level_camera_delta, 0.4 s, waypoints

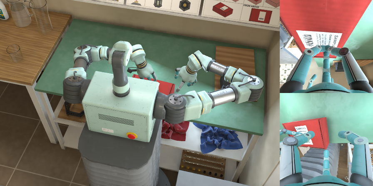R 200 1392 1151, -24 95 19, 50 29 -81, 73, tips 0 -44 147, 39 22 146, -38 22 146. L 42 1451 1201, 33 94 -8, -25 17 95, 0, tips 0 3 145, 3 -6 146, -6 -4 147. Base. Camera 1553, -1 79 62, 100 1 0

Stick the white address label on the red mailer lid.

R582491483507501525501t500500500i500500500m500500500 L496520483500500500550t500473479i466524464m538522461 B500500500
